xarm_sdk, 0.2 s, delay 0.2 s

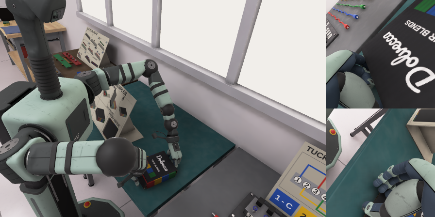R 330 4 887, 21 -6 -98, -59 79 -17, 27, tips 13 20 104, 17 59 105, 3 59 105, -11 60 103. L 472 139 864, -16 -13 -98, -61 79 0, 9, tips 14 -24 91, 14 -55 91, 5 -37 62, -8 -34 56. Base. Camera 485 -536 1689, -8 81 -59, 99 14 6
right.set_servo_cartesian([330.4, 3.9, 886.9, -169.9, 7.5, -142.0])
right.set_gripper_position(283)
right.move_thumb(12.8, 19.6, 104.2)
right.move_index(17.3, 59.4, 105.2)
right.move_middle(3.0, 58.8, 105.1)
right.move_ring(-10.6, 59.7, 102.6)
left.set_servo_cartesian([471.7, 139.4, 864.2, -179.8, -11.8, -142.1])
left.set_gripper_position(99)
left.move_thumb(13.7, -23.9, 90.5)
left.move_index(14.5, -55.2, 91.4)
left.move_middle(5.2, -36.5, 62.4)
left.move_ring(-8.3, -33.8, 55.7)
base.move(0.0, 0.0, 0.0)

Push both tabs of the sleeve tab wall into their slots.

right.set_servo_cartesian([335.2, 6.7, 886.4, -169.8, 7.6, -142.2])
right.set_gripper_position(287)
right.move_thumb(12.9, 19.6, 104.2)
right.move_index(17.2, 59.4, 105.1)
right.move_middle(3.0, 59.0, 105.2)
right.move_ring(-11.5, 60.2, 102.8)
left.set_servo_cartesian([470.7, 138.4, 864.4, -179.8, -11.8, -142.2])
left.set_gripper_position(93)
left.move_thumb(16.7, -23.9, 90.5)
left.move_index(14.0, -55.4, 91.6)
left.move_middle(5.3, -36.6, 63.2)
left.move_ring(-8.5, -33.8, 56.2)
base.move(-0.1, 0.0, 0.0)
